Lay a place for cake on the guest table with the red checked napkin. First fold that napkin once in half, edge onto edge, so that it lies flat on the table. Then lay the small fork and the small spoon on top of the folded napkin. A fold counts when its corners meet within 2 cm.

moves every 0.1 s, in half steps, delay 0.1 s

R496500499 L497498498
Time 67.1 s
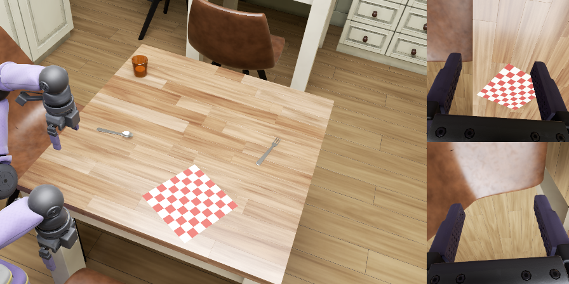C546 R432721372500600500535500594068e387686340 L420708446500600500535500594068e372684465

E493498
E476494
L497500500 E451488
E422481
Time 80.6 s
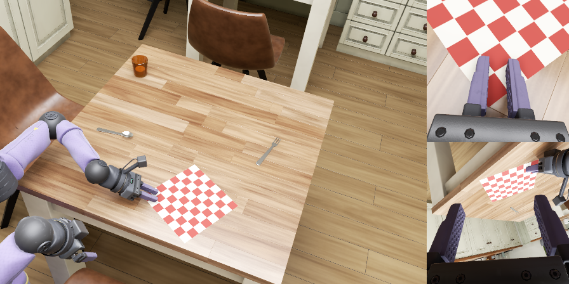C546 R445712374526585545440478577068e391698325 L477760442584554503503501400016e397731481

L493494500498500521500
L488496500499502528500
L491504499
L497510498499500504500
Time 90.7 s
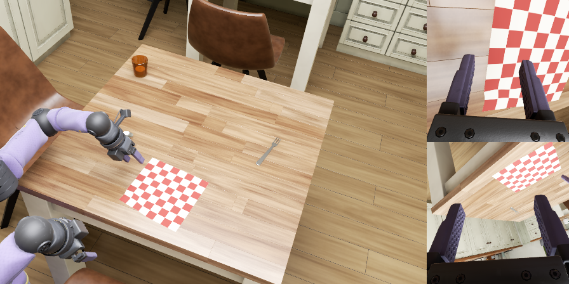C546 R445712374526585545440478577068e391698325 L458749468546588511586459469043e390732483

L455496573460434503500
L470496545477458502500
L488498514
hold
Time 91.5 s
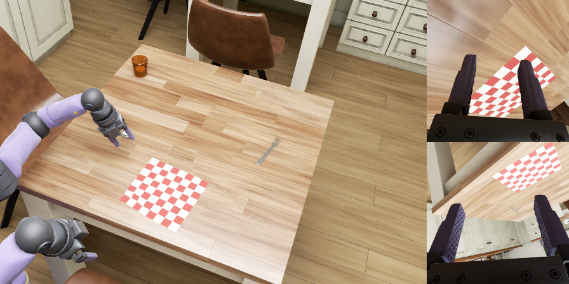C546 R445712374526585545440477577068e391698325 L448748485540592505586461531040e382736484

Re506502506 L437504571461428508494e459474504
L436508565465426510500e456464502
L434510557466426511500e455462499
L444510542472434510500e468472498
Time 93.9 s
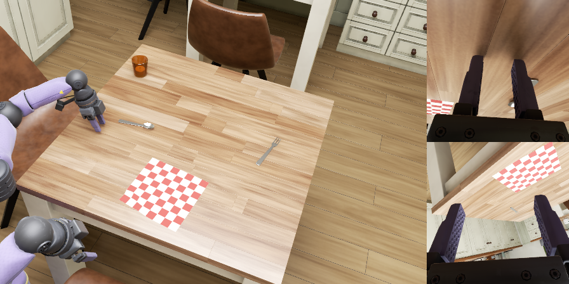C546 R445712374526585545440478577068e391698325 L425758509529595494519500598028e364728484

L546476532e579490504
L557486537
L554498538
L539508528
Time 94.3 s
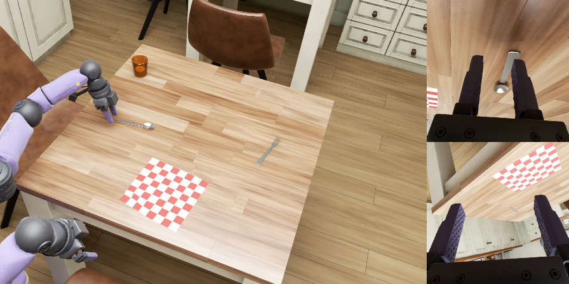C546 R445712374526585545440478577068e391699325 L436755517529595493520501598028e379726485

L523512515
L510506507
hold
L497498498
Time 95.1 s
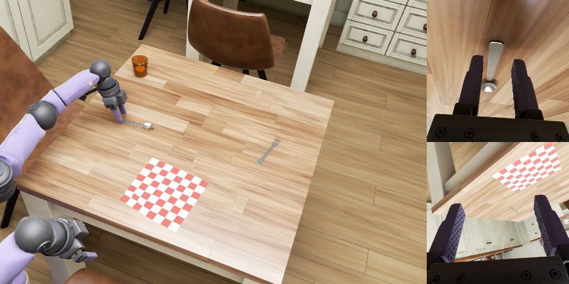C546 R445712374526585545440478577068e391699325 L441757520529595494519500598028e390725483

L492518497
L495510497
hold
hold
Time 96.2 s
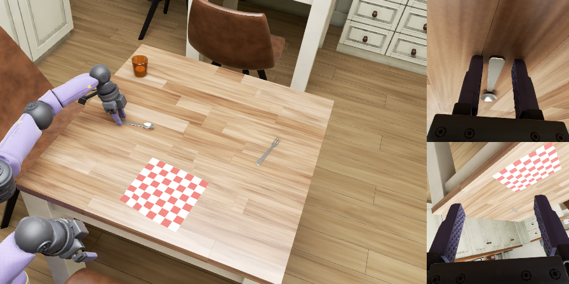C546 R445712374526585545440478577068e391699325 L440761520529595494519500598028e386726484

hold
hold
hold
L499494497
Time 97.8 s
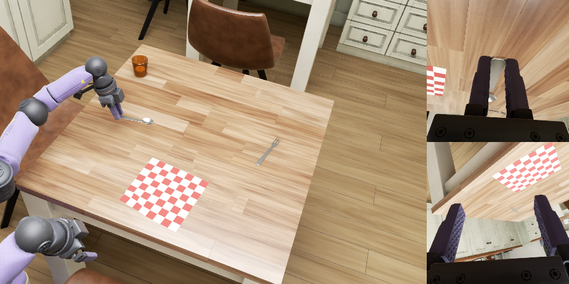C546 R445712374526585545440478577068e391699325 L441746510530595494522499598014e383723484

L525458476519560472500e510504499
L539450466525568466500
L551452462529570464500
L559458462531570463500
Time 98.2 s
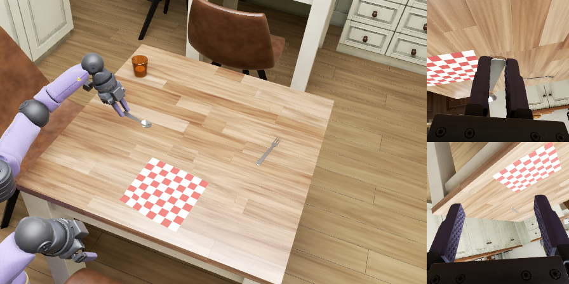C546 R445712374526585545440478577068e391698325 L448737504547588490562476575014e384725484

L562466464535568461500
L565470463539564459500
L566474465543560456500
L566478465546558456500
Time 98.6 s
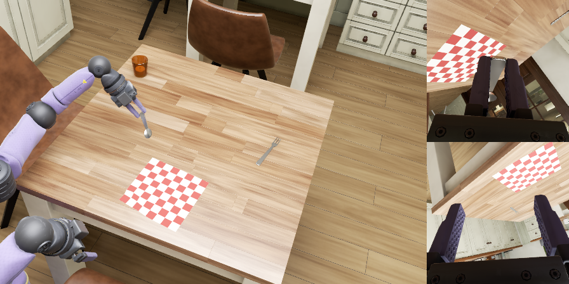C546 R445712374526585545440478577068e391698325 L463730496564575484576440526014e389725483

L568480466548556455500
L570484467551552455500
L570488467556548455500
L570490467557544454500
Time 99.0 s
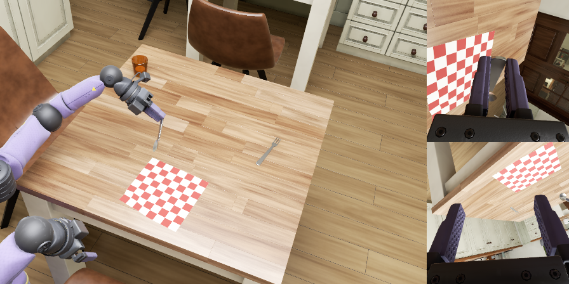C546 R445712374526585545440478577068e391698325 L479727489579558479551419470014e394725482

L569492468558540452500
L567496470561536451500
L567498470562532452500
L567502470565528452500
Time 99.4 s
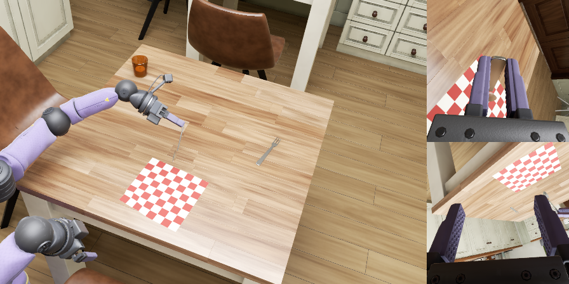C546 R445712374526585545440478577068e391698325 L495725482589538475508433426014e400726479

L565510471566522450500
L558516473566518450500
L541520481560512456500
L521520490549508465500
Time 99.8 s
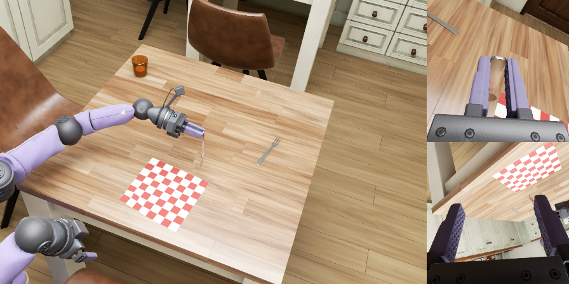C546 R445712374526585545440478577068e391698325 L509728476595517473476480405014e409729474

L505512496528504480500
hold
hold
hold
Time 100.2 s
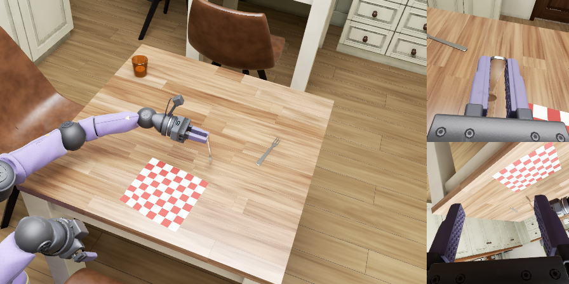C546 R445712374526585545440478577068e391698325 L511730475596509473473499404014e411733472

hold
hold
L493496496
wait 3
L495508497
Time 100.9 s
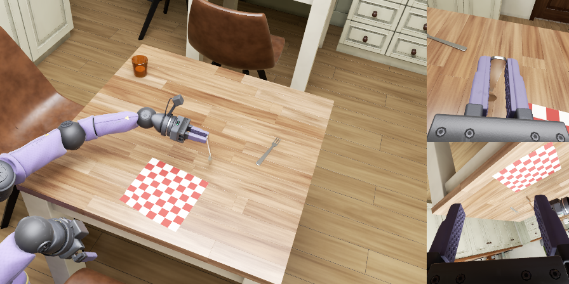C546 R445712374526585545440478577068e391698325 L511730475596510473473499404014e411732472

L494518498
L494514498
L492508497
L480506501502500501500
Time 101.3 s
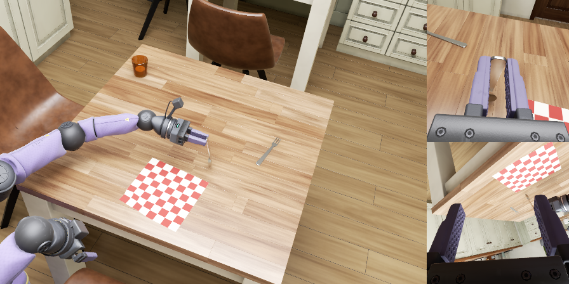C546 R445712374526585545440478577068e391698325 L511733475596509473473499404014e411733472

L467508507502500504500
L458514509501500506500
L456516509503500507500
L454520508
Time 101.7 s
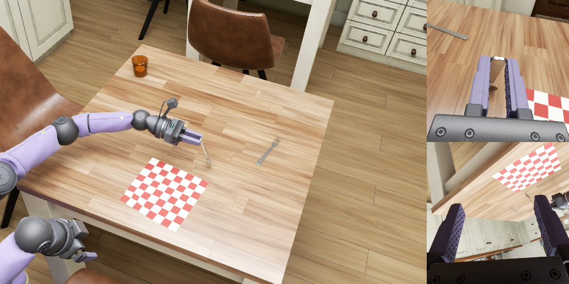C546 R445712374526585545440478577068e391698325 L505735477596511473473499404014e405731477

L457522508502502504500
L471514505
hold
L494502498
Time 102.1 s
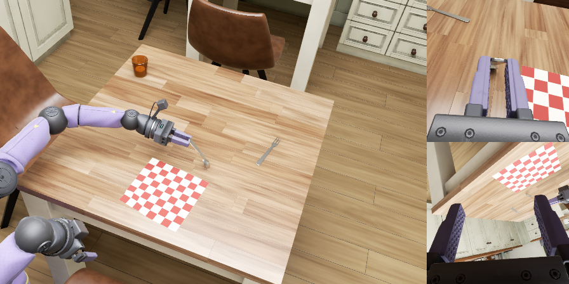C546 R445712374526585545440478577068e391698325 L498739478595514473473500404014e397726480

hold
hold
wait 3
L494500498
hold
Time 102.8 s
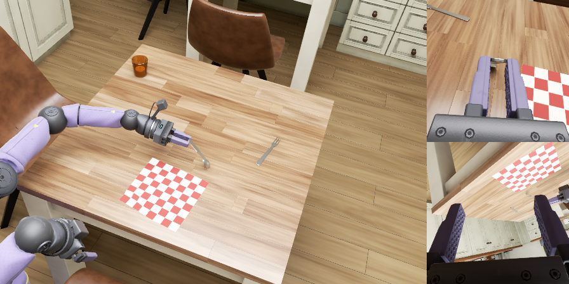C546 R445712374526585545440478577068e391698325 L498739478595515473472500404014e397726480

hold
L482512502501500503500
L468526505501500506500
L467530507
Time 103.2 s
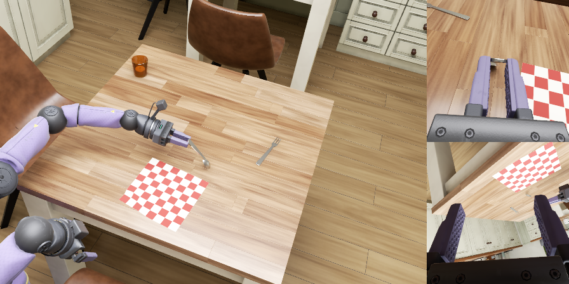C546 R445712374526585545440478577068e391698325 L497740479595515473472500404014e396725481

L473532504502500504500
L483534501503500507500
L488532500503500507500
L491528499501500506500
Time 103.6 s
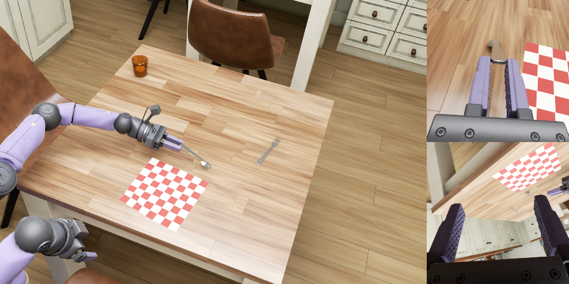C546 R445712374526585545440478577068e391698325 L492747480594519473473500404014e393725482

L494520498501500506500
L496506499
L497494498
L497484498
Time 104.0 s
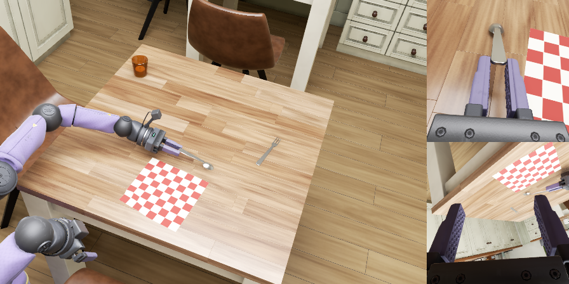C546 R445712374526585545440478577068e391698325 L492752480594523473473500404014e394725482

L497478498
L496486499
L496494499
hold
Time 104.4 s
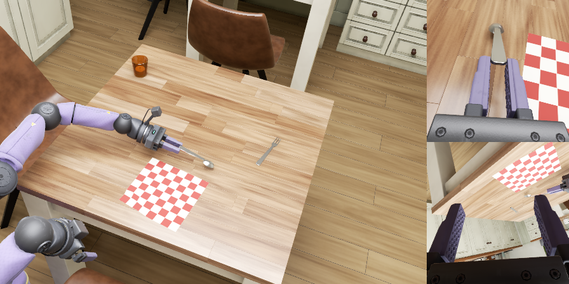C546 R445712374526585545440478577068e391698325 L492749480594523473473500404014e393724482

hold
hold
R496498499 L495496497e504514501
R496496499e507508512 Le503518499
Re506514516 Le504516498
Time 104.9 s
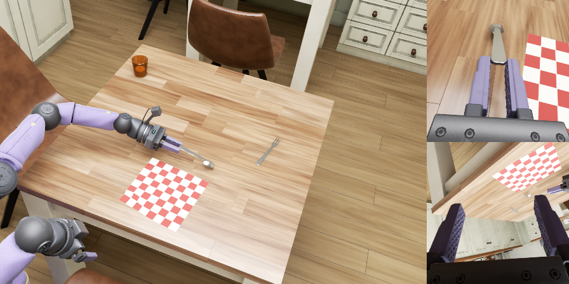C546 R445712374526585545440478577068e391698325 L492749480594523473473500404014e393725482

Re507518519 Le505518496
Re510524521 Le505520496
R496498499e513526523 L496496499499500497500e505518496
R496500499e513528523 Le505518496
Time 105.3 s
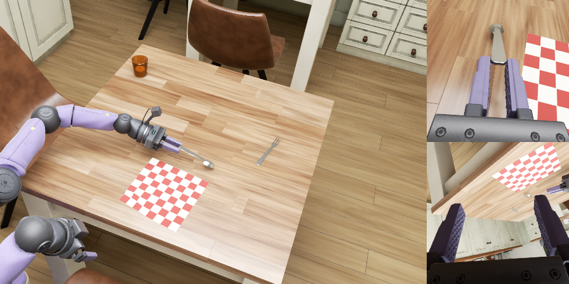C546 R445711374526585545440478577068e392702328 L492749480594523473473500404014e392728482

Re515524522 L497498498e506516494
R496502499e511518517 Le508512496
Re508512510
hold
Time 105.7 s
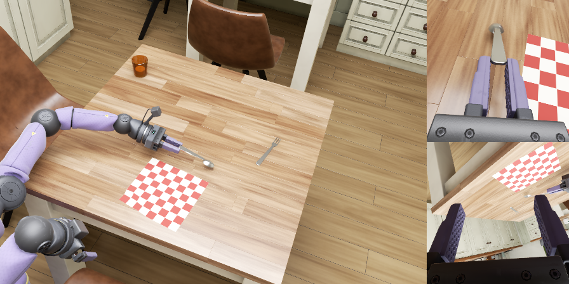C546 R445712374526585545440477577068e394707331 L492749480594522473473500404014e392730481

hold
hold
L505496496503496499500
L517494492508490498500
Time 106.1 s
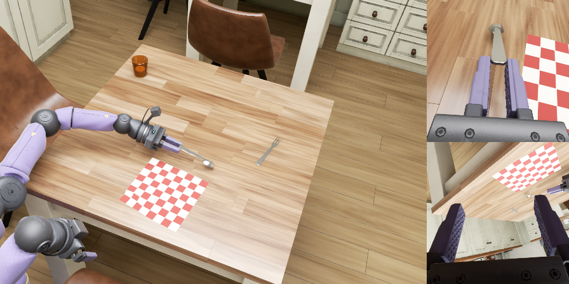C546 R445712374526585545440478577068e394707331 L492749480594522473473500404014e392730481

R497500498 L532496488515484495500
L545498486518482495500
L548498486519482496500
L544498488518480498500
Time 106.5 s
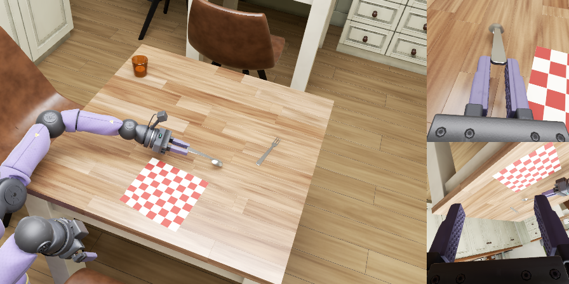C546 R445712374526585545440478577068e394707331 L499748478596522485483510402014e397729479

L528500490512486496500
L508500491
hold
hold
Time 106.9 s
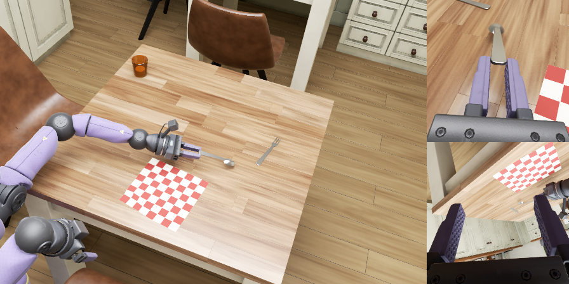C546 R445712374526585545440478577068e394707331 L507749476598521497492519402014e404727475

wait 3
L493496500
hold
hold
L497496498502498501500
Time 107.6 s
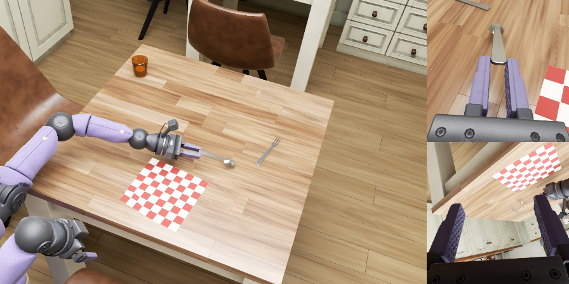C546 R445712374526585545440478577068e394707331 L507748476598521496492519402014e404727475

L516496494509490501500
L539498487517482499500
L554500483522480500500
L559500483521480502500
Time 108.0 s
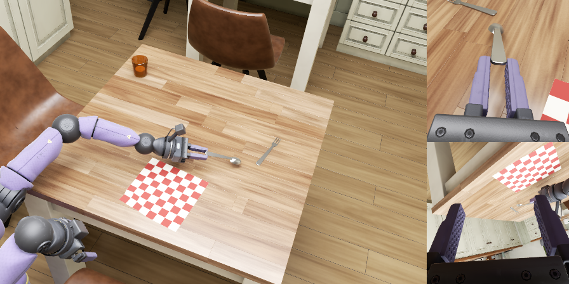C546 R445712374526585545440478577068e394707331 L514748475597522507501527404014e410724471

L560500482519478503500
L559500483519478503500
L546498485516484501500
L529496485512490500500
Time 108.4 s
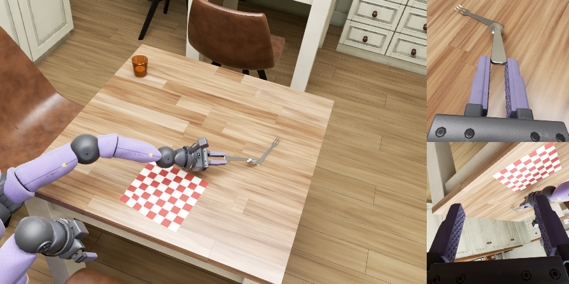C546 R445712374526585545440478577068e394707331 L528749472594522525514541410014e427723452

L512494489
L499492490
hold
hold
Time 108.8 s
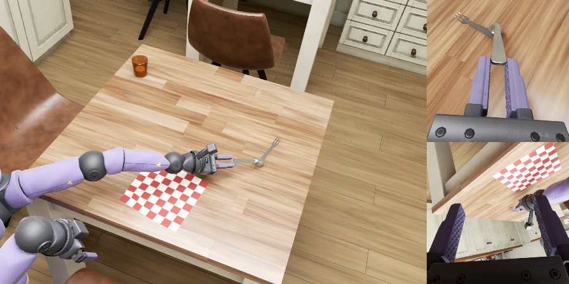C546 R445712374526585545440478577068e394707331 L532749470593521529517544412014e433729442

L491506499
L491514499
L490512501
L490508501
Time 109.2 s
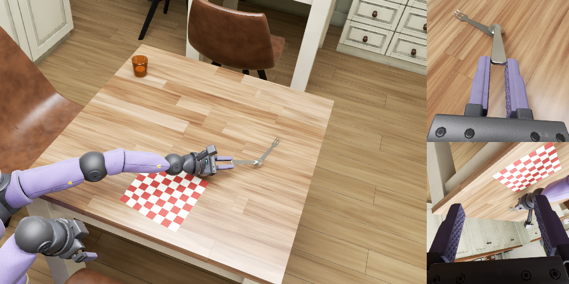C546 R445712374526585545440478577068e394707331 L532751470593521529517544412014e433730442

L487504501
L482500502
L477498502500498500500
L476498501
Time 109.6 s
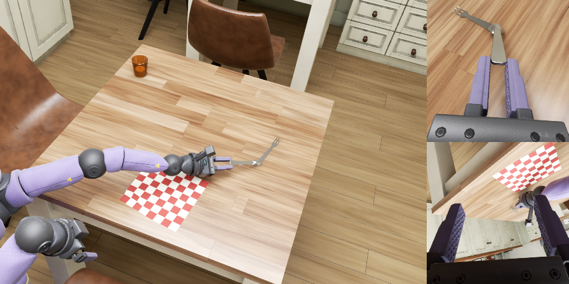C546 R445712374526585545440478577068e394707331 L530752471593521529517544412014e432729444

L477498499
L479498498
L479498498500498500500
L479498498
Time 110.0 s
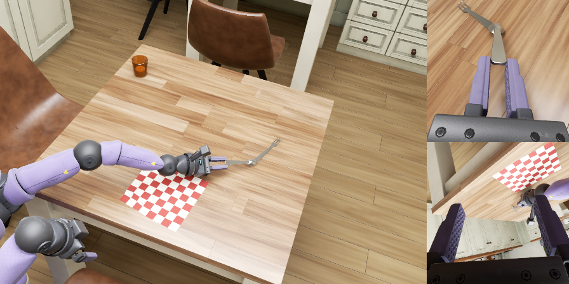C546 R445712374526585545440478577068e394707331 L527752471593521530518544412014e429724447

hold
L491498499
hold
hold
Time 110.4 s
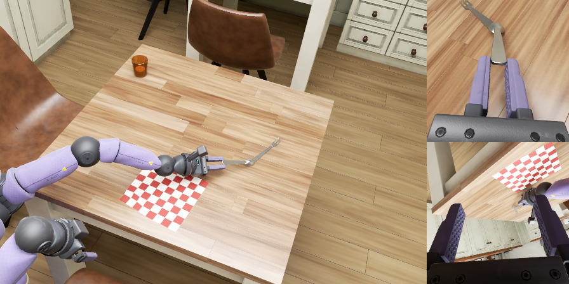C546 R445712374526585545440478577068e394707331 L525752471593521530518544412014e428722448

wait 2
L496496499
hold
L496498499
hold
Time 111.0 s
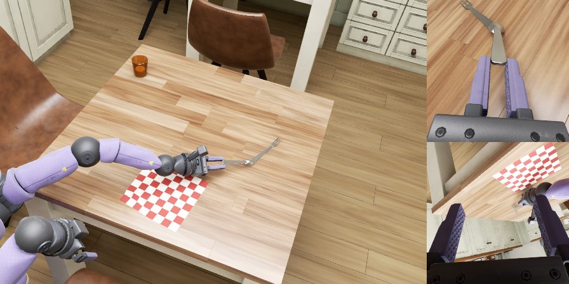C546 R445712374526585545440478577068e394707331 L525752471593521530519544412014e428722448

hold
hold
L494492498
L496488499498498499500
L501488506487496494500
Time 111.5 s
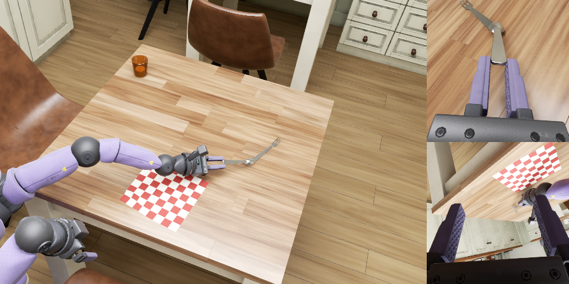C546 R445712374526585545440478577068e394707331 L525752471593521531519544412014e428722448

L506492513475494491500
L506496516469492489500
L506498513469492489500
L502502508479494491500
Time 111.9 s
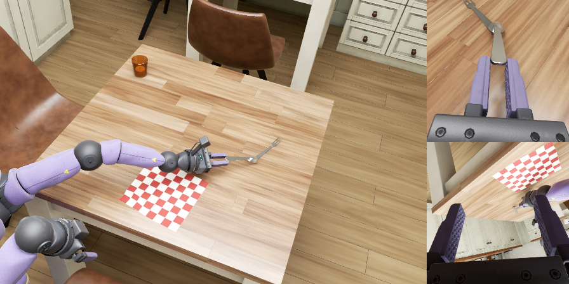C546 R445712374526585545440478577068e394707331 L528751474593521531526525407014e429725448

L497504505489496495500
L494504501
L494504498
hold
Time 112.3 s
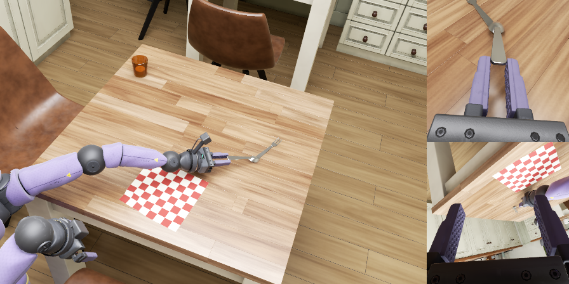C546 R445712374526585545440478577068e394707331 L529752475592521532528517406014e431729447

L491500499
hold
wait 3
L489498498
hold
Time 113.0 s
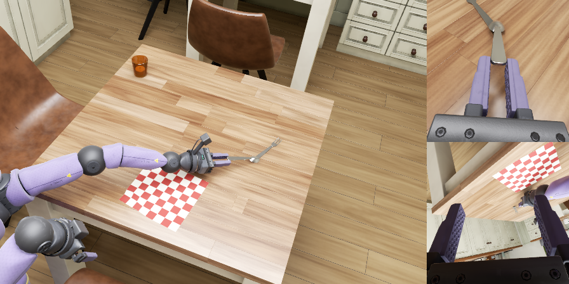C546 R445712374526585545440478577068e394707331 L529753475592521532528517406014e431729447

L489498498
hold
hold
L489498498
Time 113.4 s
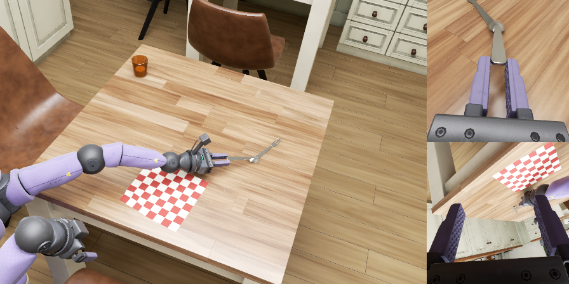C546 R445712374526585545440478577068e394707331 L529753475592521532528517406014e430729448

L487498498
L486498500
L483498501
L481498500
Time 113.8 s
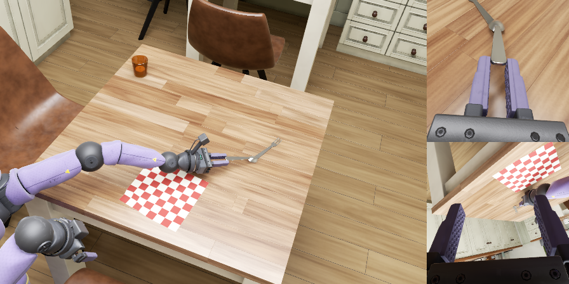C546 R445712374526585545440478577068e394707331 L527753475593521532528517406014e430727449

L481498500
L481498500
L482498498
L483498501
